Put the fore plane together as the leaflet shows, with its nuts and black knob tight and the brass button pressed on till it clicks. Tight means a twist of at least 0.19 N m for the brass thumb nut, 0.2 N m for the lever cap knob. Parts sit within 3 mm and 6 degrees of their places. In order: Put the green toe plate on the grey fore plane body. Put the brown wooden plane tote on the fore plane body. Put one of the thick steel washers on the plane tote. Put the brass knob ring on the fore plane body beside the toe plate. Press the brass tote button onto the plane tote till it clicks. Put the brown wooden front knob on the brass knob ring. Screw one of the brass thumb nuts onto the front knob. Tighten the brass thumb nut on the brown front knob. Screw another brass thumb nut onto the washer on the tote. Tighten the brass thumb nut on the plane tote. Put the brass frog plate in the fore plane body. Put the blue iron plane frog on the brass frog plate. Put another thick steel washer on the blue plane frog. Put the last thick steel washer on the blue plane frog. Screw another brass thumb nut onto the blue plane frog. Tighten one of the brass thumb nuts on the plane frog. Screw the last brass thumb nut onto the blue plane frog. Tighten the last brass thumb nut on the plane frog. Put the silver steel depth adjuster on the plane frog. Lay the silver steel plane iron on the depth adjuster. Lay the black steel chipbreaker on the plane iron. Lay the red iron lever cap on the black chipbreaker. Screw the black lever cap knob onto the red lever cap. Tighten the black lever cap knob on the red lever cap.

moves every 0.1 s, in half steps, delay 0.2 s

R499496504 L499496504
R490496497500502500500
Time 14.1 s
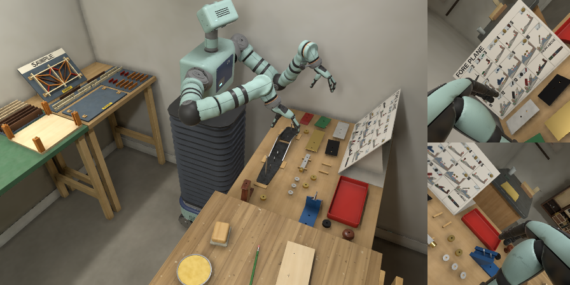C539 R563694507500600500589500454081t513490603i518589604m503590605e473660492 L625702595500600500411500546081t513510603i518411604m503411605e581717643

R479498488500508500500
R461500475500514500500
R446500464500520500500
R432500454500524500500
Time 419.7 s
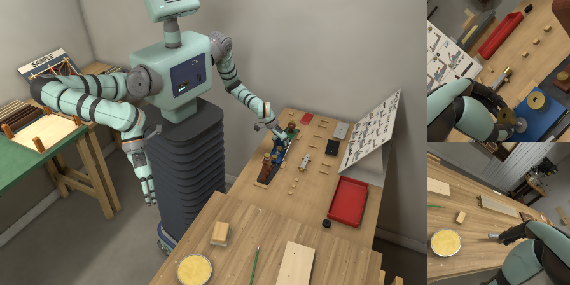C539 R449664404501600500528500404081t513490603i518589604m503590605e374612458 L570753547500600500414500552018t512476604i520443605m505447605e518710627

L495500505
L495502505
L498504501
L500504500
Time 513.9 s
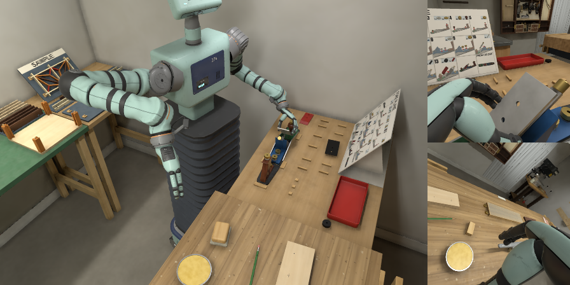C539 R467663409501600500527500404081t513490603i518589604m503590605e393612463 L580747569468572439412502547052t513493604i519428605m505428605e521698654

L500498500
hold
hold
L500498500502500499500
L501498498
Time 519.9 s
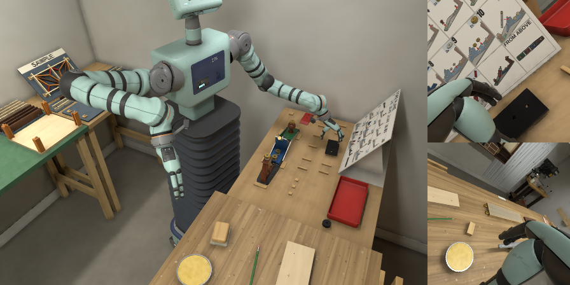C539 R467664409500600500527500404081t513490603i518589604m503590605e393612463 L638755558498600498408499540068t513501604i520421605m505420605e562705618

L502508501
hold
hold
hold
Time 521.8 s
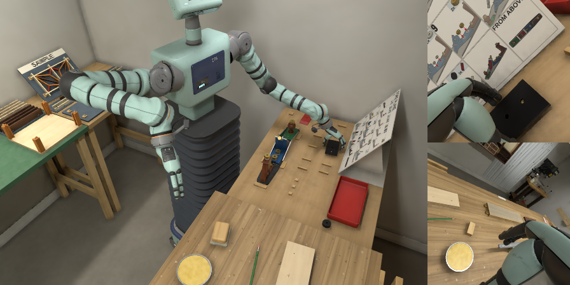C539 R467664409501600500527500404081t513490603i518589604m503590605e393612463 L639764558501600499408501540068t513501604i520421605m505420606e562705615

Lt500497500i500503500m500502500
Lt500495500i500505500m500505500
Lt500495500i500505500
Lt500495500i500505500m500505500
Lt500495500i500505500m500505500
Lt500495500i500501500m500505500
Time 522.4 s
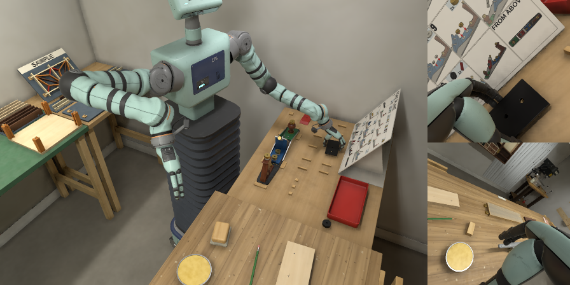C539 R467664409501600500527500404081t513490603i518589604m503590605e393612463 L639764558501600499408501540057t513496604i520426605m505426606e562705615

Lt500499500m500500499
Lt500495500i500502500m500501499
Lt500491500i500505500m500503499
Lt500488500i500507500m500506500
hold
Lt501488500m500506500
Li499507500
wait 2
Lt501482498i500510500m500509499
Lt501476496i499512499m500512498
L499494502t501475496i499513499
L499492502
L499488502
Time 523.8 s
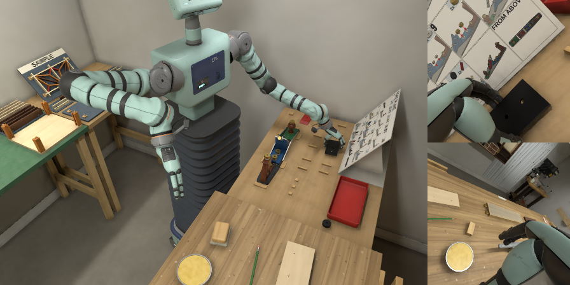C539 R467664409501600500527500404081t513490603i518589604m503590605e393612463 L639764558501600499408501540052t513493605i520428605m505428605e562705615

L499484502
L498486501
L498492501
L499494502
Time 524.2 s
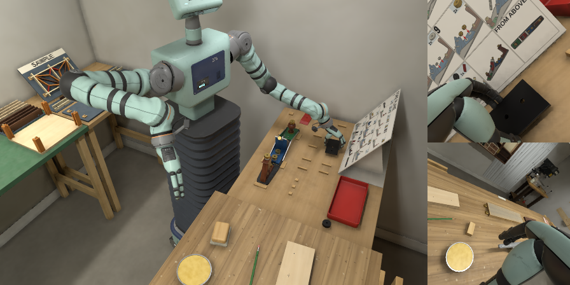C539 R467663409500600500527500404081t513490603i518589604m503590605e393612463 L639762558501600499408501540052t513493605i520428605m505428605e562705615

hold
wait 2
L491488504498500501500
L481478507493500504500
L472476511488502505500
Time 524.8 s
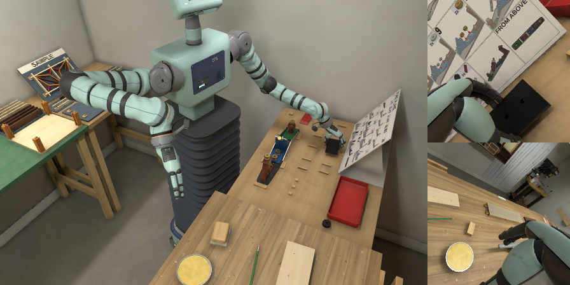C539 R467664409500600500527500404081t513490603i518589604m503590605e393612463 L638761558501600499408501540052t513493605i520428605m505428605e562705616

L463478514486502506500
L446476522478502510500
L428472527469504514500
L410468533462504518500
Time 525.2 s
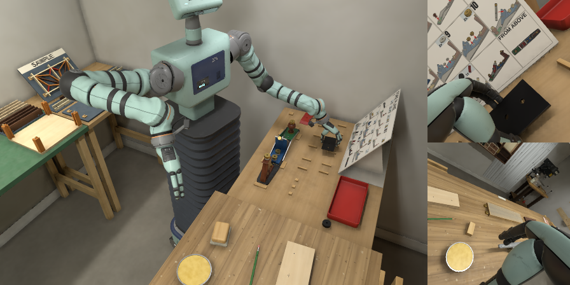C539 R467663409500600500527500404081t513490603i518589604m503590605e393612463 L631757560496599489409501541052t513493605i520428605m505428605e556706625

L398464538456504523500
L400464536458506523500
L407466534460506522500
L419472529465504519500
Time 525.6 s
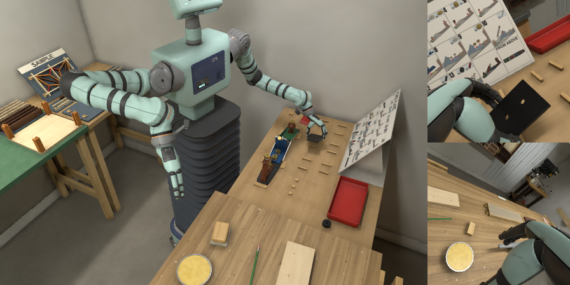C539 R467663409501600500527500404081t513490603i518589604m503590605e393612463 L608749566481589459410501544052t512493605i520428605m505428605e542702644

L431478522470502517500t503476496
L442486515475502514500e457486527
L455492506480502511500
L471500498490502507500
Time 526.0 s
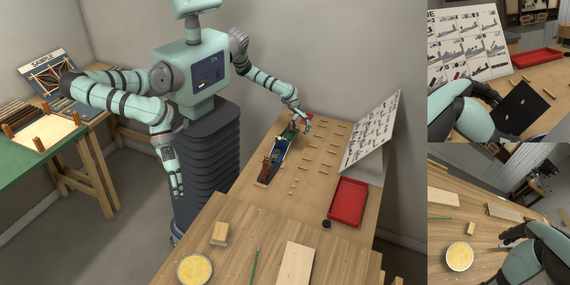C539 R467663409501600500527500404081t513490603i518589604m503590605e393612463 L593745570471576442411501545052t512493605i520428605m505428605e530697654

L483506495495502503500
L493504496
hold
hold
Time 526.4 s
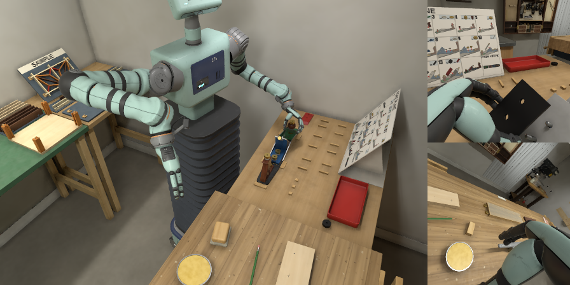C539 R467663409501600500527500404081t513490603i518589604m503590605e393612463 L587745570468571437411501546052t513493604i520428605m505428605e527698655

hold
hold
L488500505
L479502509
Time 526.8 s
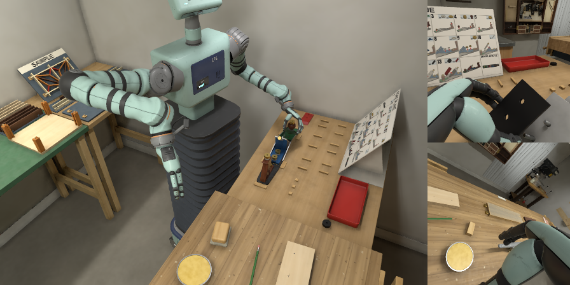C539 R467663409501600500527500404081t513490603i518589604m503590605e393612463 L587745570468571437411501546052t513493604i520428605m505428605e527698655

L475502507
L476504506
L484508499498500499500
L490510493
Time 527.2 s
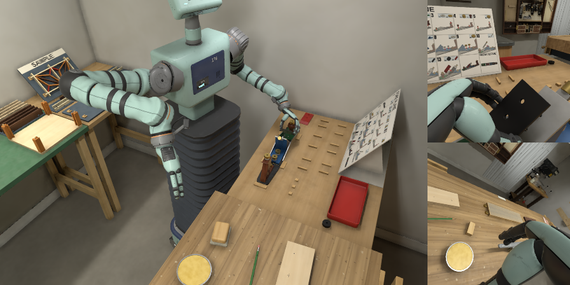C539 R467663409501600500527500404081t513490603i518589604m503590605e393612463 L581747571468571437411501546052t513493604i520428605m505428605e523697656

L496506493500500500500
hold
hold
hold
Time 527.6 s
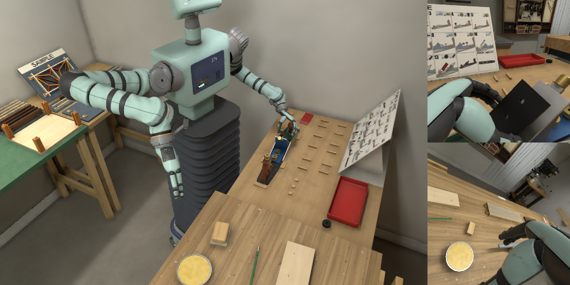C539 R467663409501600500527500404081t513490603i518589604m503590605e393612463 L581748570468570436411501546052t513493604i520428605m505428605e521698654

hold
hold
L500498500
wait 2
L502496501
hold
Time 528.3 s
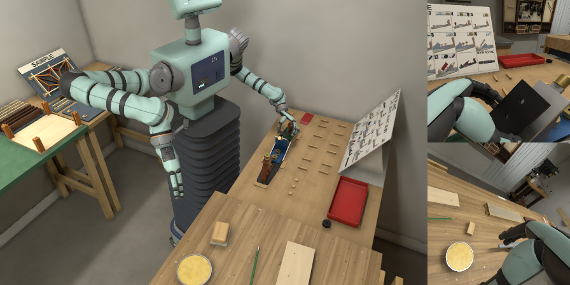C539 R467663409501600500527500404081t513490603i518589604m503590605e393612463 L581748569468570436411501546052t513493604i520428605m505428605e522698654

hold
L501498498
hold
L499500498
L497502497
L497502495
L497502495
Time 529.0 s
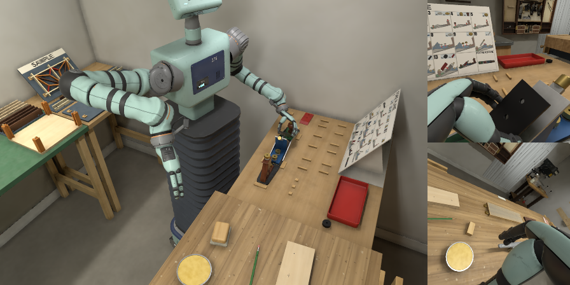C539 R467663409501600500527500404081t513490603i518589604m503590605e393612463 L580749569468570436411501546052t513493604i520428605m505428605e521699654

L499502498
hold
hold
L501500502496504507500
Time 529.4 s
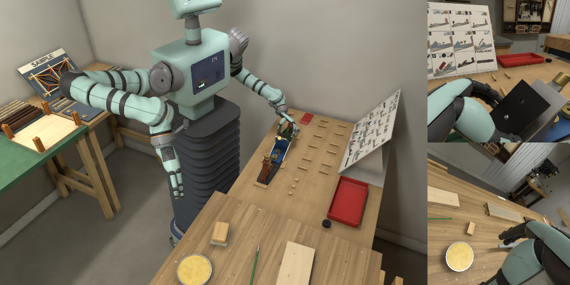C539 R467663409501600500527500404081t513490603i518589604m503590605e393612463 L580750568468570436411502546052t513493604i520428605m505428605e521699653

L504502501494510515500
L504502499494508513500
L502502499496504507500
L499504498
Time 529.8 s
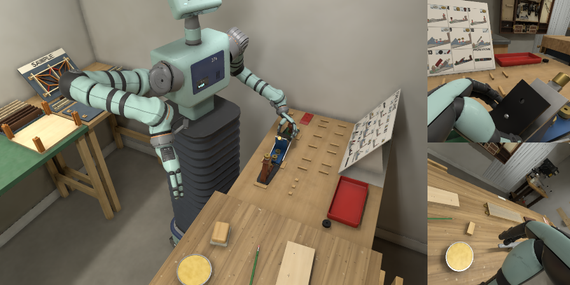C539 R467663409501600500527500404081t513490603i518589604m503590605e393612463 L580750568461566436413497550052t513493604i520428605m505428605e526699653

L499504496
L499502498499496496500
L496500499500492492500
L496500499503492490500
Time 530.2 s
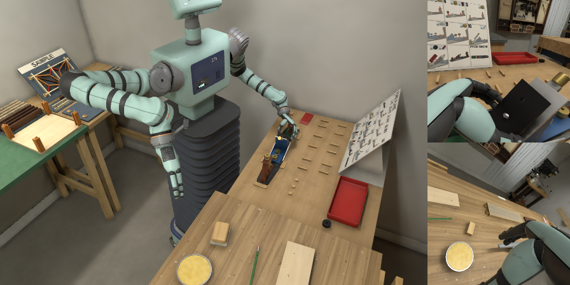C539 R467663409501600500527500404081t513490603i518589604m503590605e393612463 L580752567460564435414497550052t514493604i520428605m505428605e525700652

L497500497505494491500
L497500497506498493500
L497500497505500495500
L497502495
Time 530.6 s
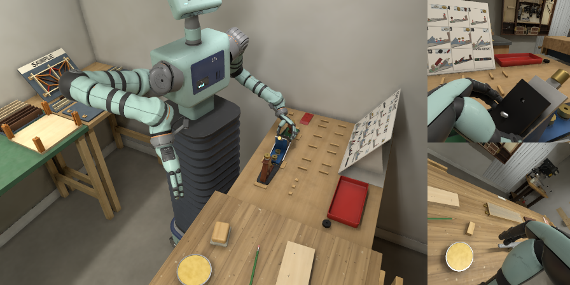C539 R467663409501600500527500404081t513490603i518589604m503590605e393612463 L579752566468569436411502546052t514493604i520428605m505428605e521700652

L497502495t501481498i500509500m499508499
L499500498t500494500i500503500m500503500
Lt500501500i500499500m500499500
Lt500501500i500499500m500499500
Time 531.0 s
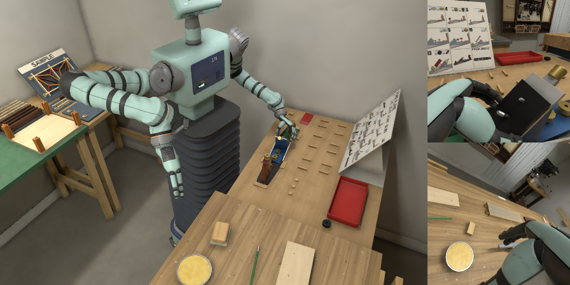C539 R467663409501600500527500404081t513490603i518589604m503590605e393612463 L578753565468570436411502546053t514493604i520428605m505428605e521701651

Lt500502500i500498500m500498500
Lt500502500i500498500m500497500
Lt500506500i500494500m500493500
Lm500492500
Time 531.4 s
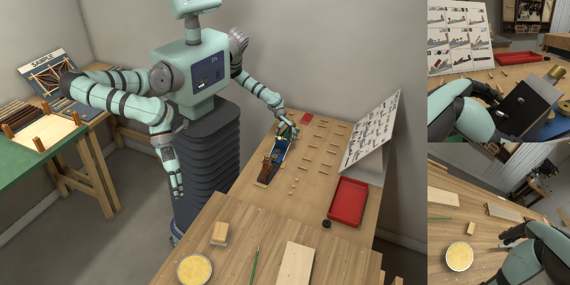C539 R467663409501600500527500404081t513490603i518589604m503590605e393612463 L578753565468570436411502546058t513496604i520426605m506426605e521701651

L502500501t500504500i500497500m499492500
Lt500501500m500497500
Lm500502500
Lt500499500
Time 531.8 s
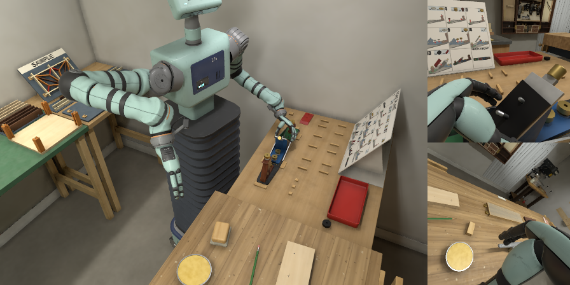C539 R467663409501600500527500404081t513490603i518589604m503590605e393612463 L578753565468570436411502546069t513501604i520421605m505418605e521701651

hold
hold
hold
L506488510
L511476520500502500500t500497500i500502500m500503500
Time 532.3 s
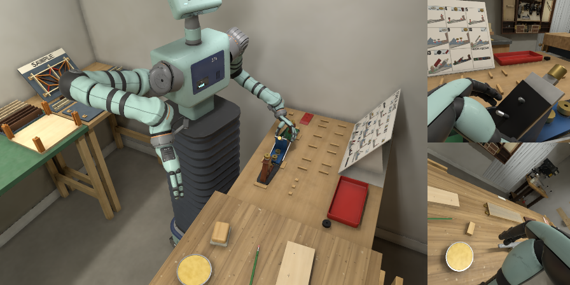C539 R467663409501600500527500404081t513490603i518589604m503590605e393612463 L579753565468570436411502546067t513500604i520421605m506421605e521701651

L520466531502508499500i500501500m500501500
L526464539505520497500t500489501i500505501m500505500e543466531
L530470540507540496500t499499500i501500500m500501500e568464525
L535476537510554493500t500491500i500504500m500505500
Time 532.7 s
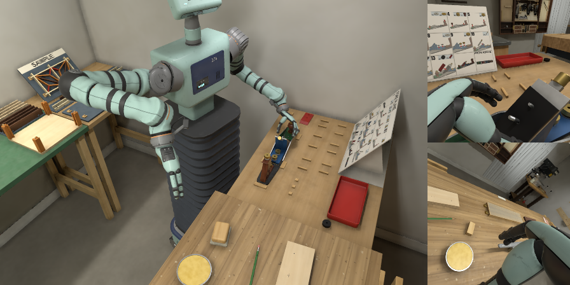C539 R467663409501600500527500404081t513490603i518589604m503590605e393612463 L582747572464572441415502553061t513497605i520423606m506423605e526696657

L536480533509562490500t500503500i500499500m500501500
L536480533510564488500t500497500i500501500m500503500
L534482533508564488500t500505500m500499500
L532486534506564485500
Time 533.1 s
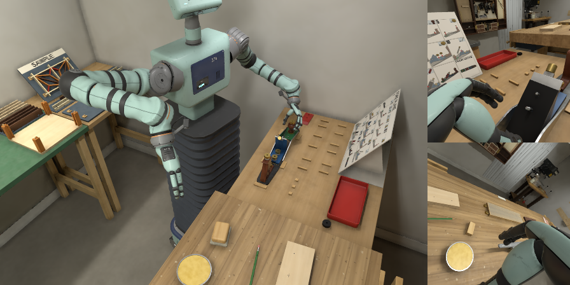C539 R467663409501600500527500404081t513490603i518589604m503590605e393612463 L589743580449579466446502584056t513493605i520424606m506426605e545688658

L530488533506564485500
L528490533504564485500
L528492535502564484500
L528492535500566485500
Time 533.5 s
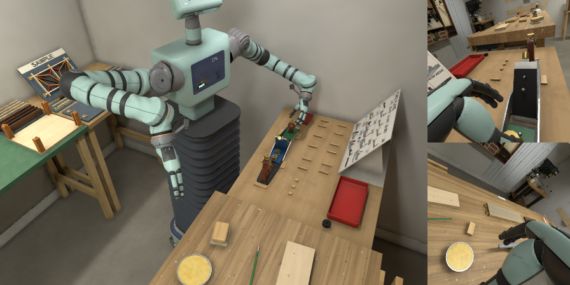C539 R467663409501600500527500404081t513490603i518589604m503590605e393612463 L595741589449586494492502600059t513496605i520425606m506425605e561684653

L528494535498566485500
L527496537498564485500
L527498537496564486500
L527500537494564486500
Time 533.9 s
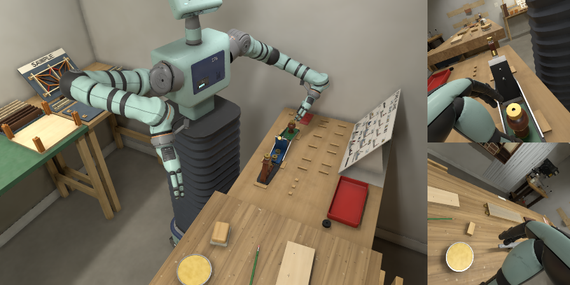C539 R467663409500600500527500404081t513490603i518589604m503590605e393612463 L602741598462591515540502591059t513497605i520425606m506425605e571680646

L525504536491564487500
L523506536491564489500
L523510536489564488500
L523514536488564490500
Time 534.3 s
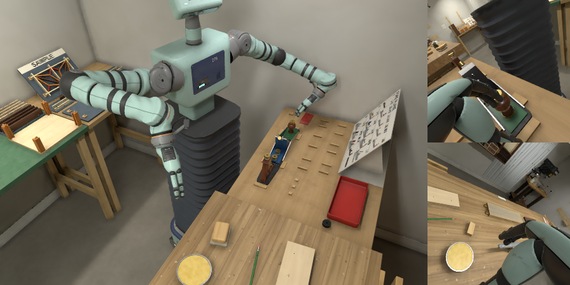C539 R467663409500600500527500404081t513490603i518589604m503590605e393612463 L609742607483596522582502557059t513497605i520425606m506425605e577679640

L521518535487564494500e502516478
L521520535487564494500
L521522535485566496500e500512485
L522524533486566498500e504504487
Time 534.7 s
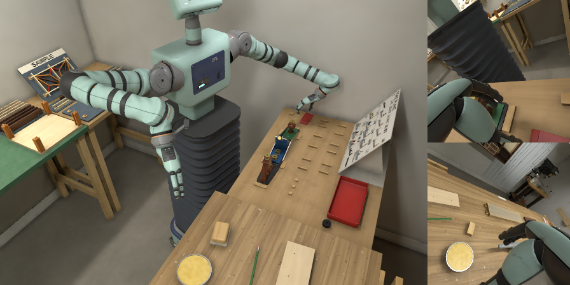C539 R467664409500600500527500404081t513490603i518589604m503590605e393612463 L614746614495598517598501518059t513497605i520425606m506425605e578682636

L522528533485564500500e502508486
L522530533485562502500
L520530531489556503500
L516530525491548502500
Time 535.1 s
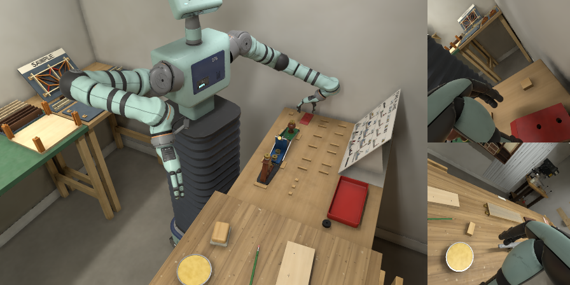C539 R467664409500600500527500404081t513490603i518589604m503590605e393612463 L619752621500600505595501470059t513497605i520425606m506425605e578684632

L508526515494532500500
L502518507498516499500
L499508502
hold
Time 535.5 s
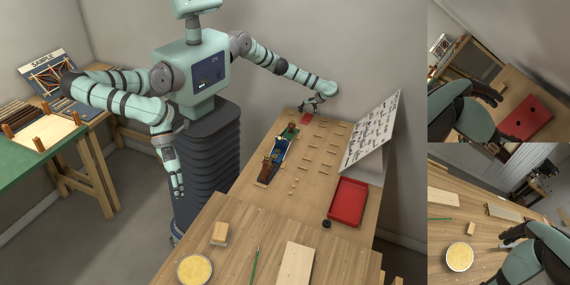C539 R467663409500600500527500404081t513490603i518589604m503590605e393612463 L622758624499600500585501447059t513497605i520425606m506425605e577687629

hold
L500514500
L502528499501500498500
L502526499
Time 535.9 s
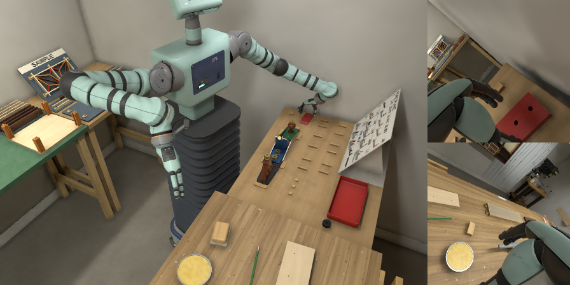C539 R467663409501600500527500404081t513490603i518589604m503590605e393612463 L622760624500600500585500447059t513497605i520425606m506425605e577688627

L500520500
L498514501
L499506502
hold
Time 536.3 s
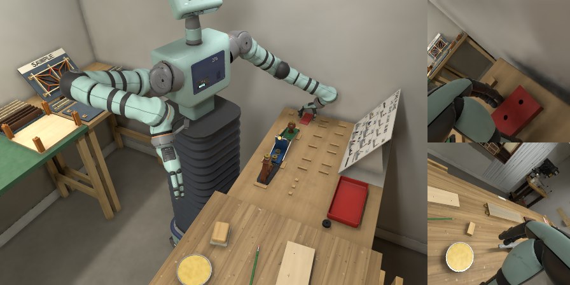C539 R467664409500600500527500404081t513490603i518589604m503590605e393612463 L622765624500600500585500447059t513497605i520425606m506425605e578689623

hold
hold
Lt500497500i500503500m500505500
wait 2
Lt500497499i500503499m500505500
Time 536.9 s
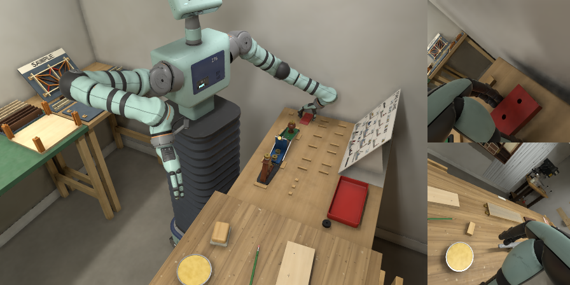C539 R467664409501600500527500404081t513490603i518589604m503590605e393612463 L622765624500600500585500447057t513496605i520426606m505426605e578689622

Lm500505500
Lt500497500i500504500m500505500
Lt500495500i500506500m500505500
Lt500495500m500499500
Lt500495500i500499500m500499500
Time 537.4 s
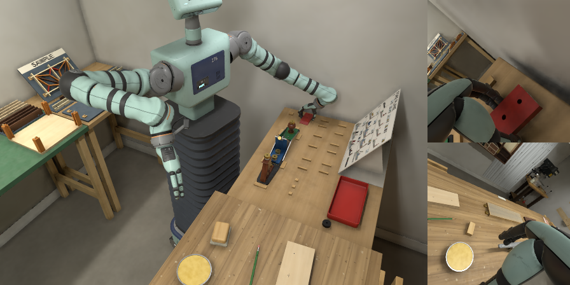C539 R467663409501600500527500404081t513490603i518589604m503590605e393612463 L622765624500600500585500447048t513492604i520431605m505431605e578689622

Li500502500m500502500
Lt500490499i499506499m500506499
Lt501484498i499510499m500510498
Lt501483497i499510499
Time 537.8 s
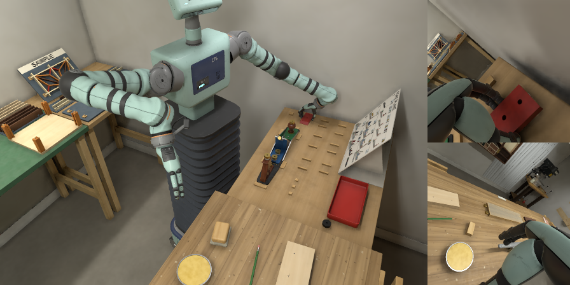C539 R467664409500600500527500404081t513490603i518589604m503590605e393612463 L623765624500600500585500447044t513489604i520432605m506432605e578689622

Lt501482497i499511499m500510498
Li499510499
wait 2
L498486499
L498472499
L497462497
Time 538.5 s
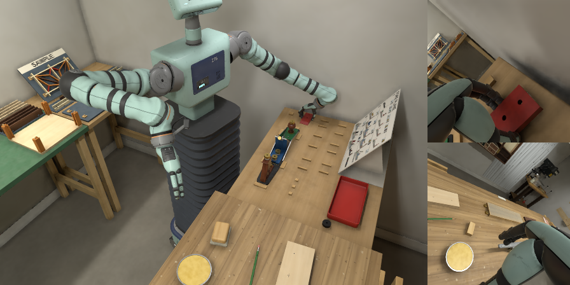C539 R467664409500600500527500404081t513490603i518589604m503590605e393612463 L622765624500600500585500447043t513489604i520433605m506433605e578689623

L493454494
L491442489
L487430480e508458546
L475420464e521432552
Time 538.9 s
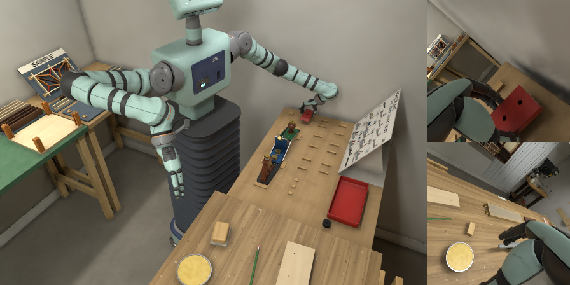C539 R468663409500600500527500404081t513490603i518589604m503590605e393612463 L621753622501600500585499447043t513489605i520433605m506433605e576687631

L460422449e521428543
L456444444e515452521
L459466445499496502500e512474503
L469482456502480501500
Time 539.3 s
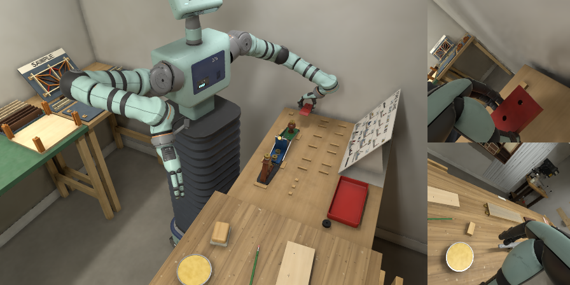C539 R467663409500600500527500404081t513490603i518589604m503590605e393612463 L614740611502600501585499447043t513489605i520433605m506433605e580674640

L478490469507464498500
L482494474509454496500
L484496477509450496500
L486496477511448499500
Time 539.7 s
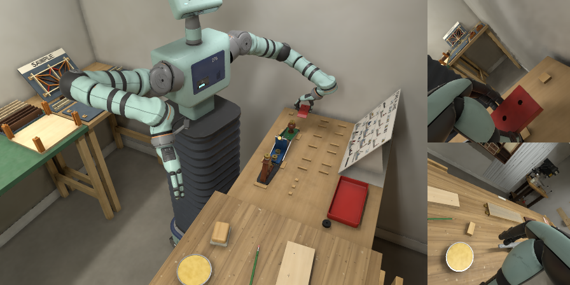C539 R467664409500600500527500404081t513490603i518589604m503590605e393612463 L610739604503600506595500467043t513489605i520433605m506433605e582672639

L486494477511446499500
L486494477511446499500e498506499
L485496479512448501500e496510501
L485496479512448503500e498506501
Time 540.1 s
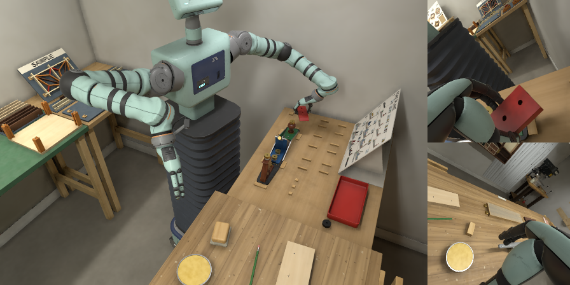C539 R468663409500600500527500404081t513490603i518589604m503590605e393612463 L607739599499599516600500508043t513489605i520433605m506433605e582672638

L486496477512448503500
L488494478511448505500
L487494480511448505500
L486496482510448507500
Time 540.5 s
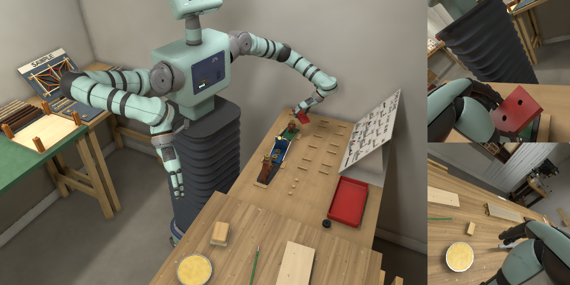C539 R467663409500600500527500404081t513490603i518589604m503590605e393612463 L604739594488597523589500546043t513489605i520433605m506433605e581673638

L486496482508448508500
L487496480508448508500
L486496482508448508500
L486496482506448510500
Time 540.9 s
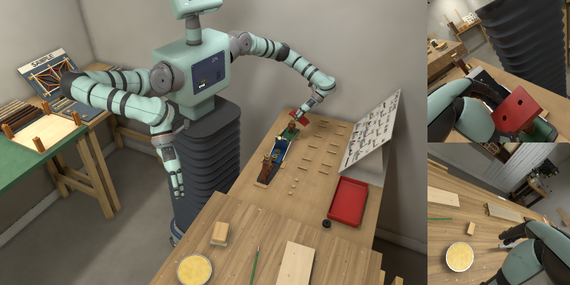C539 R467663409500600500527500404081t513490603i518589604m503590605e393612463 L601739589473593523563500578043t513489605i520433605m506433605e580673641

L486496482503448511500
L486496484503446511500t503482497m499509499
L488498484503446511500
L485498485501448513500
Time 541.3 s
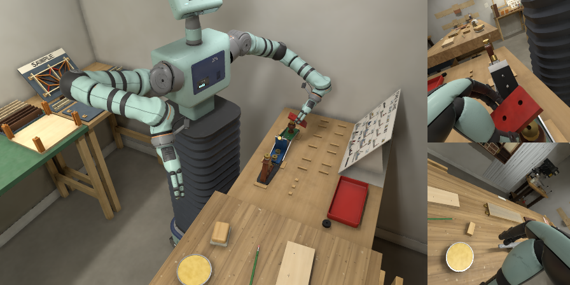C539 R467663409500600500527500404081t513490603i518589604m503590605e393612463 L598739585457590512527500596043t513489605i520433605m506433605e576673646

L486498484501448513500
L486498484499448512500
L485500485497448512500
L485500485497448512500
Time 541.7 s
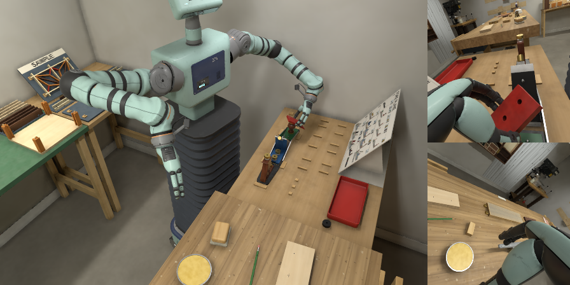C539 R467663409500600500527500404081t513490603i518589604m503590605e393612463 L595740580447585493487500599043t514489605i520433605m505433606e570673652

L483502485495448511500
L483504487493448510500
L483504487493448510500
L483508487491448510500t500481497i500509499
